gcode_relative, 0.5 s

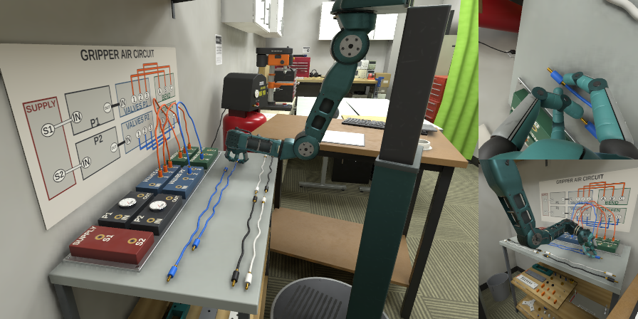R 519 -38 887, 34 -47 -82, -28 78 -56, 27, tips 0 29 107, 16 9 152, -15 9 152. Base. Camera -162 966 1350, 52 -78 -36, -83 -56 0

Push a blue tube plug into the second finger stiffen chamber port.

G91 G1 X0.7 Y0.5 Z-6.8 A0.0 B0.0 C0.0 S26.6
M100 (index) -0.2 -0.2 2.1
